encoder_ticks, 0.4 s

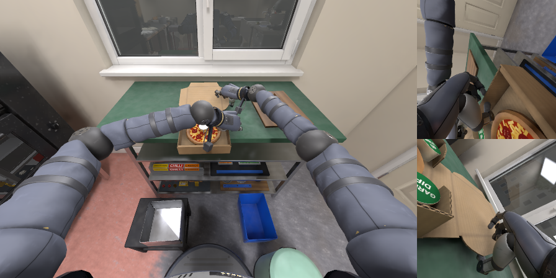R joints 74 16 -63 41 101 -32 -65, 820 -81 35, 55 16 -82, 42 79 44, 39, tips 15 10 114, 15 84 115, 6 44 74, -10 40 66, -21 39 60. L joints 77 19 -80 96 55 -52 -21, 585 -86 34, 61 0 -79, 1 100 0, 7, tips 17 -32 106, 18 -63 108, 6 -43 74, -10 -40 66, -21 -40 59. Torso joints 580. Base. Head 0 46. Camera 131 0 442, 70 0 -72, 0 -100 0
2893,2227,1329,2509,3194,1681,1308,39,15,10,114,15,84,115,6,44,74,-10,40,66,-21,39,60,2926,2261,1142,3141,2671,1461,1804,7,17,-32,106,18,-63,108,6,-43,74,-10,-40,66,-21,-40,59,580,0,0,2048,2048,2569

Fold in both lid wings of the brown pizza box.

2894,2227,1328,2510,3193,1681,1311,38,15,10,115,15,84,115,6,44,74,-10,40,65,-21,39,60,2940,2261,1151,3152,2676,1441,1816,26,16,-16,108,16,-79,108,6,-44,74,-10,-40,66,-21,-40,59,580,0,0,2048,2048,2569
